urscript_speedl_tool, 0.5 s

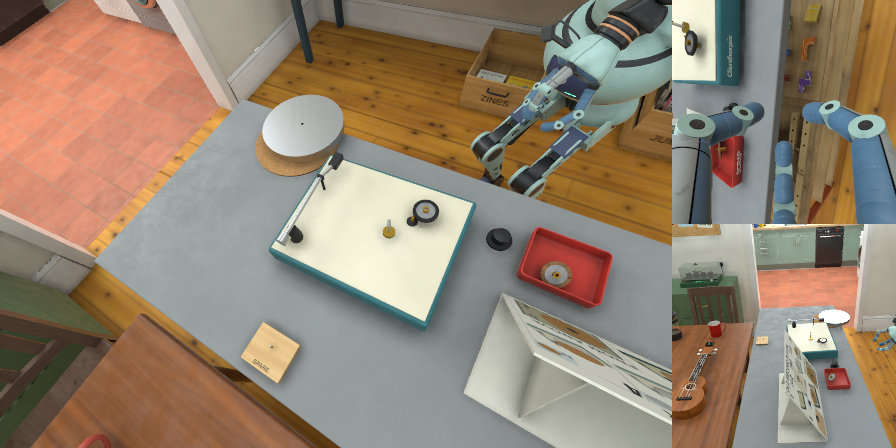R 332 513 491, -59 74 -33, 65 68 34, 41, tips 0 -29 147, 24 14 147, -24 14 147. Base. Camera 625, -13 87 47, 99 15 0

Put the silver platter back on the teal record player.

speedl(in_tool([0.099, -0.164, 0.105, -0.17, -0.32, 0.16]), a=5)
rq_move(0)
set_thumb([0.000, -0.104, -0.014])
set_index([0.094, 0.053, -0.017])
set_middle([-0.094, 0.053, -0.017])
set_base([-0.001, 0.000, 0.000])
